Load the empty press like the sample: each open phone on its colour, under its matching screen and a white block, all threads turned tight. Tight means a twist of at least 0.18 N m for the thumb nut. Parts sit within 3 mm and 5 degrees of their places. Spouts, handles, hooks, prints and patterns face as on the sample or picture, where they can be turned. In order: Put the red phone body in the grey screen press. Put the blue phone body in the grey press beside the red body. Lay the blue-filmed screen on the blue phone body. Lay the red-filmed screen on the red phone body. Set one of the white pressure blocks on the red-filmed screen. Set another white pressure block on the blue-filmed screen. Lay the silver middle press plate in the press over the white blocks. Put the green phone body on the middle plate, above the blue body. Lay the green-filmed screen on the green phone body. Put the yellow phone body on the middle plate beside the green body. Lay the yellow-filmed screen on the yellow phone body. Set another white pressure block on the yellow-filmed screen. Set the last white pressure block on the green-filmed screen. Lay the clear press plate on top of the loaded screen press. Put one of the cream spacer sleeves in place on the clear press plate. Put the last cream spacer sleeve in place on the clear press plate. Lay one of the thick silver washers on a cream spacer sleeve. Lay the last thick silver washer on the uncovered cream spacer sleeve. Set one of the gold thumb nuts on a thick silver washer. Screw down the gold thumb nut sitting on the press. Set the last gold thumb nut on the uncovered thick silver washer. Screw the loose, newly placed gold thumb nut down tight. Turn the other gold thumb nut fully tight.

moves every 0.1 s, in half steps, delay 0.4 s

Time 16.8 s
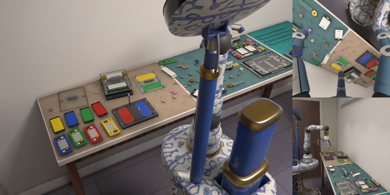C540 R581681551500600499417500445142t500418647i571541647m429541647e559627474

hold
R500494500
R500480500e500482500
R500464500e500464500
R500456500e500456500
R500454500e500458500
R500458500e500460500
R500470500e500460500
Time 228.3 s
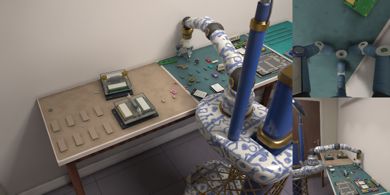C540 R560762664500600500477500597035t500474632i522513632m478513632e585678590

hold
Ri497498499
hold
hold
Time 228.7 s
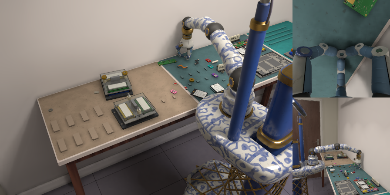C540 R560762664500600500477500597021t500482632i516509632m484509632e585678590

R500496500
R500494500
R500490500
R500488500
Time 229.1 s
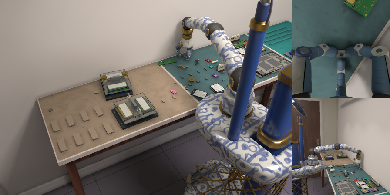C540 R560762664500600500477500597018t500483631i515509631m485508631e585678590

R500484500i497499498
R500482500
R500482500
R500484500
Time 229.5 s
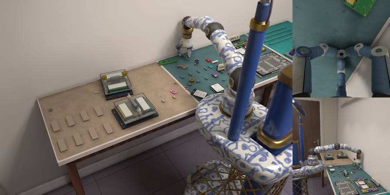C540 R560761664500600500477500597018t500483631i515509631m486508631e585677590

R500490500m502499499
hold
hold
hold
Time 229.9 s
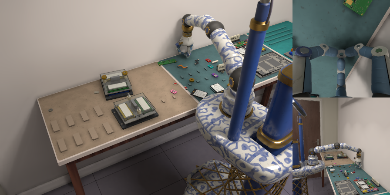C540 R560757664500600500477500597018t500483631i515509631m485508631e585675589

R498484496
R492466489498496501500
R475450466498490501500
R456442444500486500500
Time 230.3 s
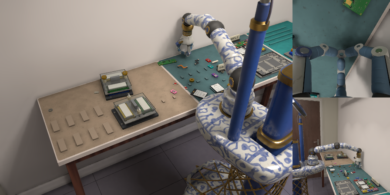C540 R560756664500600500477500597018t500483631i515509631m485508631e585675589

R441444423500480500500
R434454410499476498500
R429464404499476498500
R425470402498474501500
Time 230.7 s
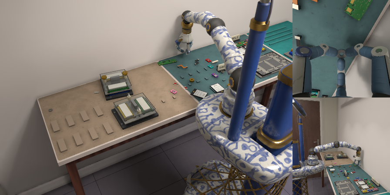C540 R556748659500600499472500596018t500483631i515509631m485508631e584663584

R425474402498474501500
R424478400498474501500
R426482399497474499500e484468461
R425484397497474499500
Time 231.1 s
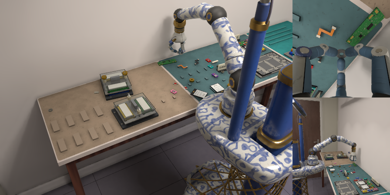C540 R541739639500600500456500590018t500483631i515509631m485508631e580646573

R426486399498474501500
R424488400498474501500
R424490400498474501500
R424492400498474501500
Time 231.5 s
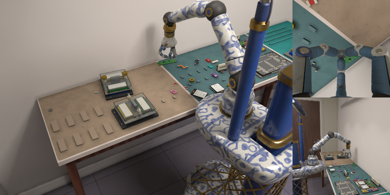C540 R524735617501600500438500579018t500483631i515509631m485508631e575637563

R427494401500474500500
R427494401500474500500
R426494399498474501500t500501500
R426496399498474501500
